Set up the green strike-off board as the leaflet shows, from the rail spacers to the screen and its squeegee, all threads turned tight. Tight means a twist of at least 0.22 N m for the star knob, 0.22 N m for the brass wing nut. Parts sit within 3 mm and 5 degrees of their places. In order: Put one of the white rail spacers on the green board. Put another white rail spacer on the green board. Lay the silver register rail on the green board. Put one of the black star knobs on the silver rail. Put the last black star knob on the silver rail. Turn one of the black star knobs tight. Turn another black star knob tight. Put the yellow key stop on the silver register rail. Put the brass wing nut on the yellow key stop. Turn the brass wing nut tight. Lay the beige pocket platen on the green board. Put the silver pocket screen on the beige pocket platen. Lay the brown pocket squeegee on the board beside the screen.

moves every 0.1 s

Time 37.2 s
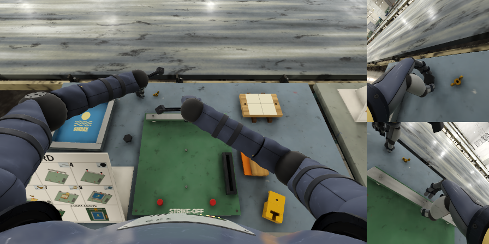C560 R505660348499600502499498600035t515522624i524572625m506572625r490540566l479539559e574616279 L450671385500600500556500417026t516472624i524431625m506431625r490460561l479460555e420589304 E502560

R524482491500485500500 Lt501478493r500500497l500499498e500497502
R536487488500477500500
R542490486499473500500
R544491484499472500500 Lr499499498l500499498
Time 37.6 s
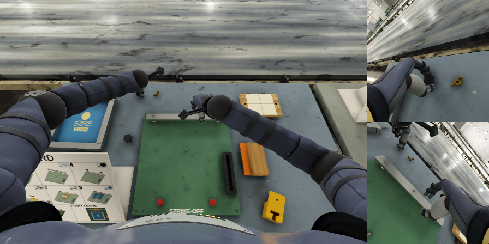C560 R519653343499600501469498595035t515522624i524572625m506572625r490540566l479539559e595609276 L450671385500600500556500417026t515473624i524432625m506431625r491460558l479459553e420588305 E502560

R544491484499472500500
R544492484499472500500
R544491484499471500500 Lr500498499
R544491485499471500500
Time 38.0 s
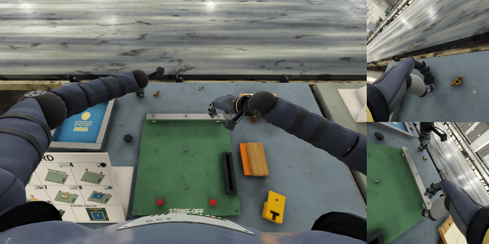C560 R538650336500600501432500573035t515522624i524572625m506572625r490540566l479539559e618593269 L450671385500600500556500417026t515473624i524432625m506431625r490459556l478459551e420588305 E502560

R545490485499472501500
R545490485499473501500 L500499500
R544490485499472500500 L500497500
R544489485500471500500 L500494500
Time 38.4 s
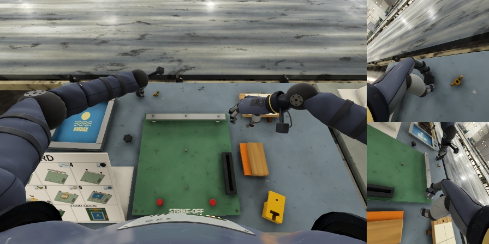C560 R555646330500600500410500543035t515522624i524572625m506572625r490540566l479539559e629579262 L450671385500600500556500417026t515473624i524432625m506431625r490457556l478459551e420588305 E502560

R544489485500472500500 L500489500
R543490485499472500500 L500484500
R540493486499474500500 L499485500
R535498488499478500500 L500489500
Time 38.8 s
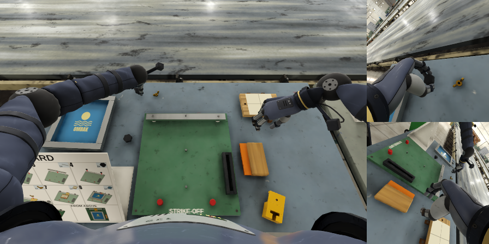C560 R576641323500600501400500498035t515522624i524572625m506572625r490540566l479539559e633574258 L449665385500600500556500417026t515473624i524432625m506431625r490457556l478459551e417586305 E502560

R521500493499487500500 L500494500
R507501498499495500500
hold
hold
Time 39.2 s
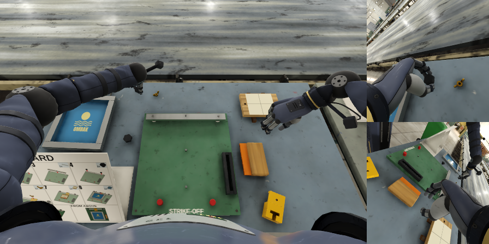C560 R582641321499600500401499485035t515522624i524572625m506572625r490540566l479539559e633574257 L449663385500600500556500417026t515473624i524432625m506431625r490457556l478459551e416585305 E502560

L508499497500503500500
L517497493500506500500
L529495488500510500500e500497501
L539494484500514500500e502497502
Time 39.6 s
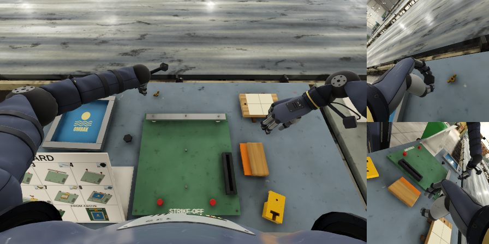C560 R582641321500600500401500486035t515522624i524572625m506572625r490540566l479539559e633574258 L457662382500600500548500412026t515473624i524432625m506431625r490457556l478459551e416585305 E502560

L546494481500517500500e505499503
L549494480500518500500e508500503
L551494479500518500500e511500504
L550493479500518500500e513500505
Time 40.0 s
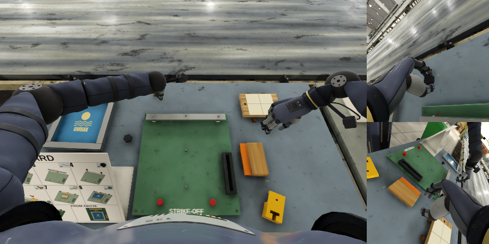C560 R582641321500600500401500486035t515522624i524572625m506572625r490540566l479539559e633574258 L478660373500600500523500403026t515473624i524432625m506431625r490457556l478459551e420585307 E502560

L548493480500518500500e514500505
L546494481500517499500e515499505
L548494480500517499500e519499506
L549493480500518500500e522499506
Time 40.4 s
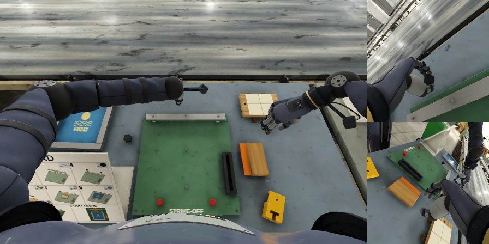C560 R582641321500600500401500486035t515522624i524572625m506572625r490540566l479539559e633574258 L500657365500600501497501400026t515473624i524432625m506431625r490457556l478459551e427585309 E502560

L550494480500518500500e525499506
L551495480500518499500e526499505
L550496479500518500500
L549496479500518500500
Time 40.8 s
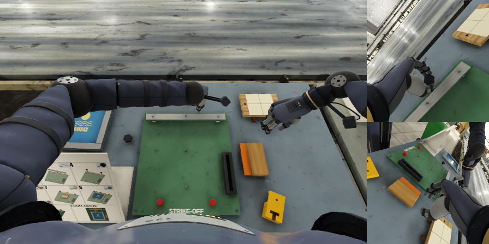C560 R582641321500600500401500486035t515522624i524572625m506572625r490540566l479539559e633574258 L522655356500600501469501405026t515473624i524432625m506431625r490457556l478459551e439584311 E502560

L544498481500517499500
L537501484500514499500e524499501
L524504490500509500500
L512504495500504500500
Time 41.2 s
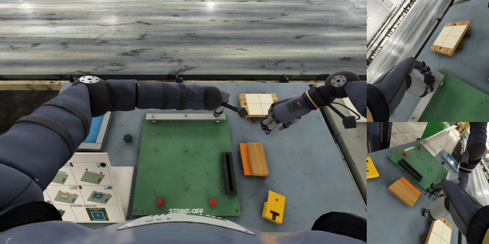C560 R582641321500600500401500486035t515522624i524572625m506572625r490540566l479539559e633574258 L538655349500600501450500414026t515473624i524432625m506431625r490457556l478459551e449584312 E502560

L504503498
L501501499500501499500
hold
hold
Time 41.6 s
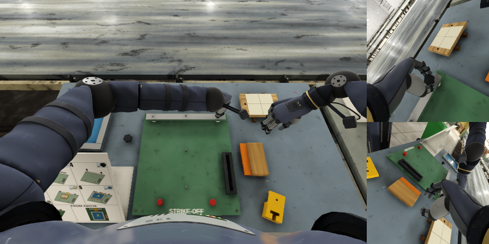C560 R582641321500600500401500486035t515522624i524572625m506572625r490540566l479539559e633574258 L539656348500600501448501414026t515473624i524432625m506431625r490457556l478459551e450585311 E502560

L499500500
L498501500501499500500
L499502500
L499503500
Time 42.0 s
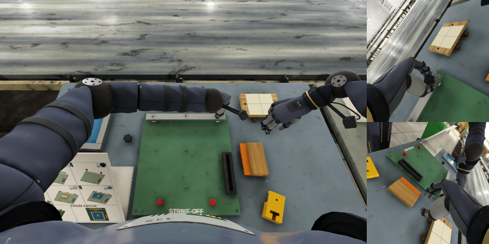C560 R582641321500600500401500486035t515522624i524572625m506572625r490540566l479539559e633574258 L539657348500600501449501414026t515473624i524432625m506431625r490457556l478459551e450585311 E502560

L500505500
L500506500
L500504500
hold
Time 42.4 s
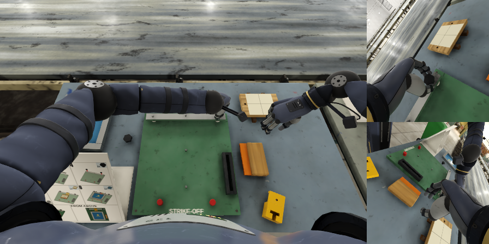C560 R582641321500600500401500486035t515522624i524572625m506572625r490540566l479539559e633574258 L539659348500600501449501414026t515473624i524432625m506431625r490457556l478459551e450586310 E502560

hold
Le502493503
Le505482508
Le508476510
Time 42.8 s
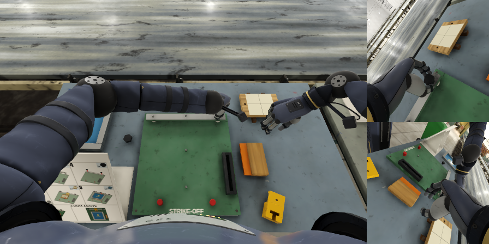C560 R582641321500600500401500486035t515522624i524572625m506572625r490540566l479539559e633574258 L539659348501600502449502414026t515473624i524432625m506431625r490457556l478459551e451583312 E502560

Le510474510
Le511475508
Le514473507
Le514475505
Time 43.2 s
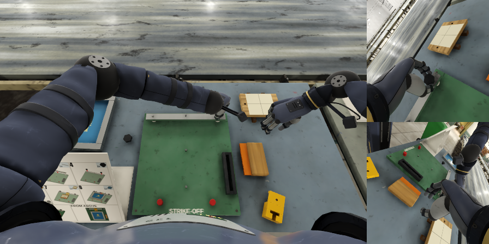C560 R582641321500600500401500486035t515522624i524572625m506572625r490540566l479539559e633574258 L539659348501600502449502414026t515473624i524432625m506431625r490457556l478459551e456571316 E502560

hold
hold
hold
L499501500500516500500e491501501
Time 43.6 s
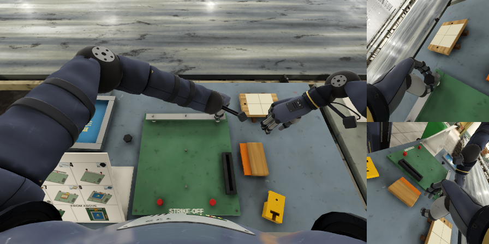C560 R582641321500600500401500486035t515522624i524572625m506572625r490540566l479539559e633574258 L539659348501600501449502414026t515472624i524432625m506431625r490457556l478459551e458568316 E502560

L499501500500532501500e488496503
L500501500500531500500t501487497i498507499m500508498e491495502
L500500500500517500500t500498500i500501500m500501500
Lt500501500i500499500m500499500
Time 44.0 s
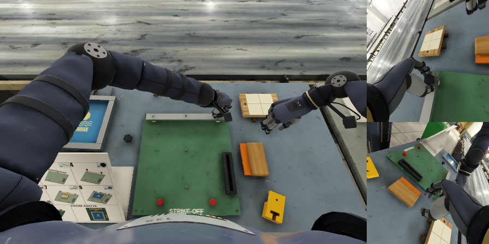C560 R582641321500600500401500486035t515522624i524572625m506572625r490540566l479539559e633574258 L539659348500600501421501439027t516473624i524431625m506431626r490457556l478459551e455566317 E502560

Lt499502500i501498500m500497500
Lt499503500i500497500m500496500
Li500497500
Lt500502500i500499500
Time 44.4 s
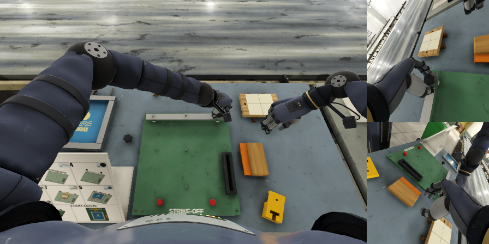C560 R582641321500600500401500486035t515522624i524572625m506572625r490540566l479539559e633574258 L539659348500600501420501439034t515476625i525428625m506427626r490457556l478459551e455566317 E502560

Lt500503500r500500503l500500503
L500500500i499500500r500501504l500501503
Lr500502507l501502506
L500498500r500501504l500501504
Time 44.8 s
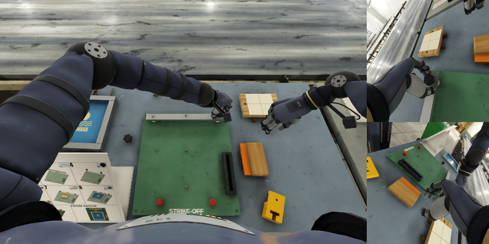C560 R582641321500600500401500486035t515522624i524572625m506572625r490540566l479539559e633574258 L539659348500600501420501439037t515479625i524428625m506427626r490459560l478460554e455566317 E502560

L499493500r500500504l500500503e495500501
L496488499500498500500t500505500i500495500m500496500r500500502l500500502e487501501
L489486497500493500500r500500502e478505500
L480488495500487500500r500500502e472509499
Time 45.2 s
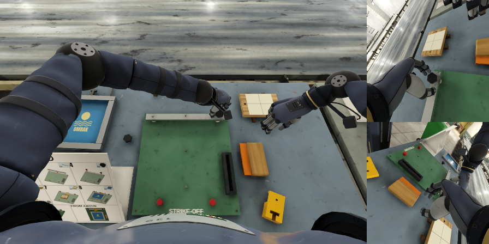C560 R582641321500600500401500486035t515522624i524572625m506572625r490540566l479539559e633574258 L536654348500600501425501434045t515483625i524423625m506423626r490459564l478460558e449567317 E502560

L470495493500480500500r500500502l500500501
L464499491500475500500r500501501
L462501491500474500500r500501501
L462502491500474500500l501501501
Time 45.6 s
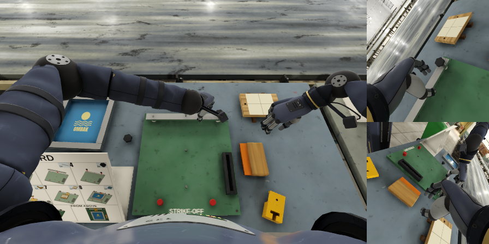C560 R582641321500600500401500486035t515522624i524572625m506572625r490540566l479539559e633574258 L520653344500600502454501411046t515484625i524423625m506423626r490460566l478460559e435573315 E502560

L462503491499473500500e480509494
L462504491499473501500e483507494
L462504491500474501500e484509493
L462503490500474501500e483510492
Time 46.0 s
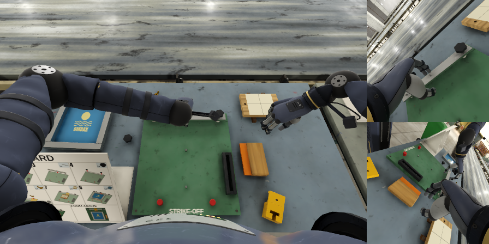C560 R582641321500600500401500486035t515522624i524572625m506572625r490540566l479539559e633574258 L503654340500600502494502400046t515484625i524423625m506423626r490460566l479461560e426577312 E502560

L461503490499473501500e484509492
L461503491499473500500e485508492
L462503491499474500500e485508491
L462503490499474501500e485508491
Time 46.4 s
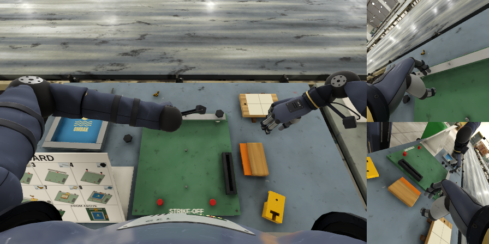C560 R582641321500600500401500486035t515522624i524572625m506572625r490540566l479539559e633574258 L486655336500600501534501406046t515484625i524423625m506423626r490460566l479461560e419581308 E502560

L462503490499474501500e487504493
L462503491499474500500e486502493
L462502491500473500500e485503491
L462502490500473501500e484506489
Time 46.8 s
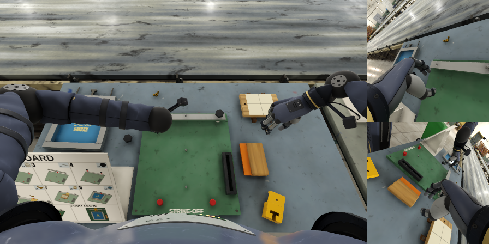C560 R582641321500600500401500486035t515522624i524572625m506572625r490540566l479539559e633574258 L469656332500600501569500427046t515484625i524423625m506423626r490460566l479461560e412583304 E502560

L462501491499474501500e483505488
L462501491499474500500e482504487
L462501491500474500500e481502487
L464503491500475500500
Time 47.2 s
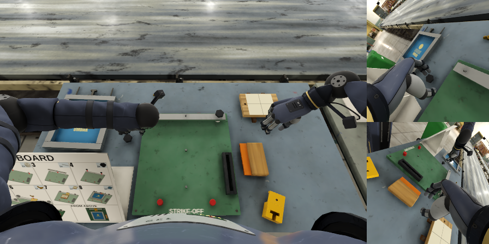C560 R582641321500600500401500486035t515522624i524572625m506572625r490540566l479539559e633574258 L452656328500600500592500460046t515484625i524423625m506423626r490460566l479461560e403584299 E502560

L468506493500478500500
L476507495499484500500
L489504497499492500500
L498501499500498501500
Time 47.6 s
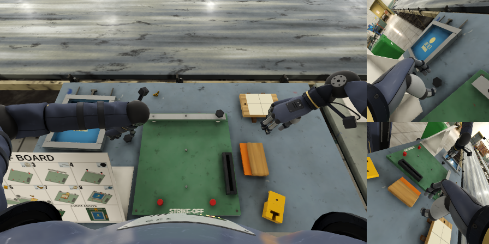C560 R582641321500600500401500486035t515522624i524572625m506572625r490540566l479539559e633574258 L444658326501600500598499479046t515484625i524423625m506423626r490460566l479461560e398586294 E502560

hold
hold
hold
hold
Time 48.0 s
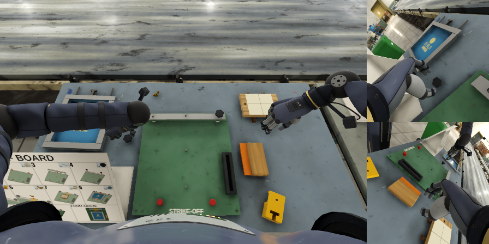C560 R582641321500600500401500486035t515522624i524572625m506572625r490540566l479539559e633574258 L444658326500600500598500479046t515484625i524423625m506423626r490460566l479461560e399586294 E502560

Le501491506
Le503481513
Le504476516
Le506475517
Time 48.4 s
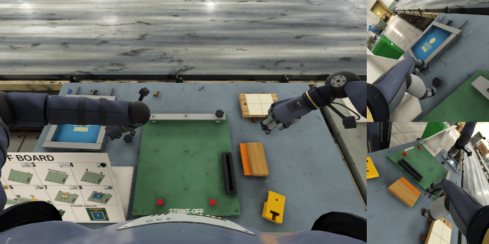C560 R582641321500600500401500486035t515522624i524572625m506572625r490540566l479539559e633574258 L444659326500600500598500478046t515484625i524423625m506423626r490460566l479461560e400579299 E502560

Le508475516
Le510474516
Le511475515
R500500500 Le513477514
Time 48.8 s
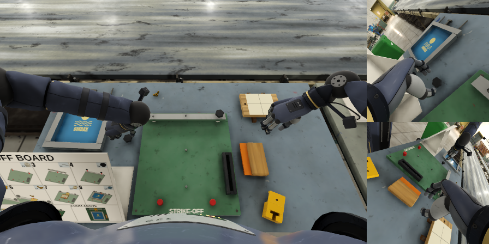C560 R582641321500600500401500486035t515522624i524572625m506572625r490540566l479539559e633574258 L444658326500600500598500478046t515484625i524423625m506423626r490460566l479461560e404568306 E502560

Le509484509
hold
hold
L499500500
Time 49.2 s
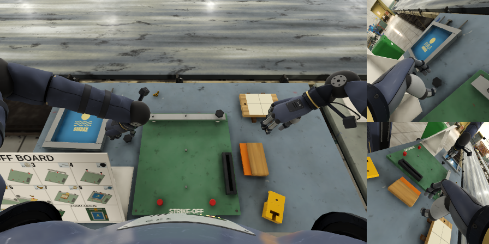C560 R582641321500600500401500486035t515522624i524572625m506572625r490540566l479539559e633574258 L444658326500600500598500479046t515484625i524423625m506423626r490460566l479461560e407564308 E502560

hold
L500501500
L500506500e499507498
L500513500e497518494
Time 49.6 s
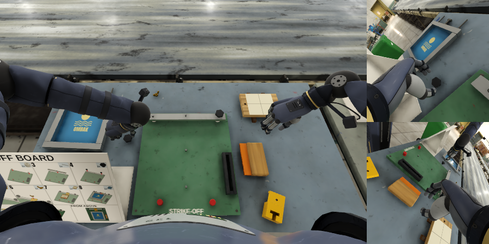C560 R582641321500600500401500486035t515522624i524572625m506572625r490540566l479539559e633574258 L444660326500600500598500478046t515484625i524423625m506423626r490460566l479461560e406565308 E502560

L500521500e497527491
L499526500e498530489
L499522500e499525490
L500515500e500515494
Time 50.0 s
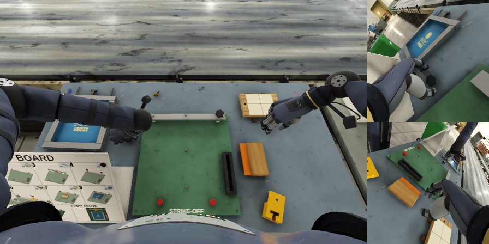C560 R582641321500600500401500486035t515522624i524572625m506572625r490540566l479539559e633574258 L444670326500600500598500479046t515484625i524423625m506423626r490460566l479461560e406577304 E502560

L500507500e500507497
hold
hold
Lt500495500i500504500m500505500
Lt500488500i500512500m500513500
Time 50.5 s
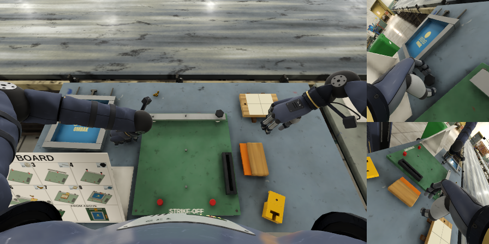C560 R582641321500600500401500486035t515522624i524572625m506572625r490540566l479539559e633574258 L444671326500600500598500479046t515484625i524423625m506423626r490460566l479461560e406579303 E502560

Lt500488500i500512500m500513500
Lt500488500i500512500
Lt500499500i500501500m500502499
Lt501490497i499503499m500505497r500500499l500500499
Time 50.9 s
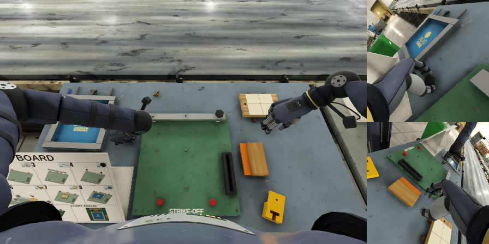C560 R582641321500600500401500486035t515522624i524572625m506572625r490540566l479539559e633574258 L444671326500600500598500479028t515476626i524433626m506433627r490460566l479461560e406579303 E502560

Lt502481494i498507497m500509496r500500497l500500497
Lt502475492i498510497m499512495l501500497
Lt502477493i499511497r500500497
L500497500t502477493i499512497m499513495r500500497l501499497
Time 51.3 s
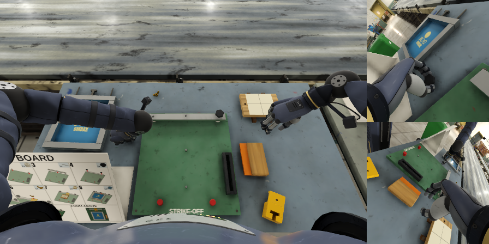C560 R582641321500600500401500486035t515522624i524572625m506572625r490540566l479539559e633574258 L444671326500600500598500479026t515474624i523433625m506433625r490460563l479461557e406579303 E502560

L500494500r500500497
L500489500r500500497
L500484500r500500497l500500498
L500485500
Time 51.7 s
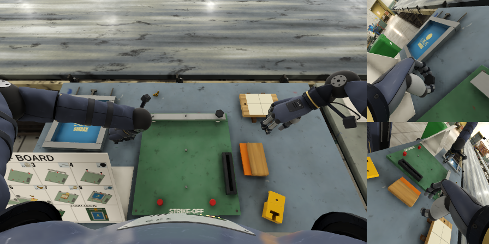C560 R582641321500600500401500486035t515522624i524572625m506572625r490540566l479539559e633574258 L444666326500600500598500478026t515474624i524433625m505434625r491460560l479460554e404577303 E502560

L500490500t501477493r500499497l500500498
L500495500
L500498500
Lr499499499l500499499
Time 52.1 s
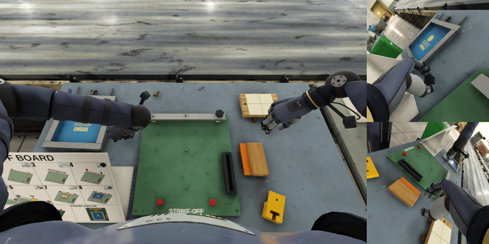C560 R582641321500600500401500486035t515522624i524572625m506572625r490540566l479539559e633574258 L444664326500600500598500479026t515474624i524433625m505434625r490459557l479460552e403575303 E502560

hold
R499500500t500495500i500505500m500505500 L501499501
R493501504500499500500t500487500i500512500m500513500 L503495504500502500500r500499499l500499499
R484502510500498500500m500512500 L507490509500503500500
R474504518500496499500e486511524 L512485516500504499500e507489508
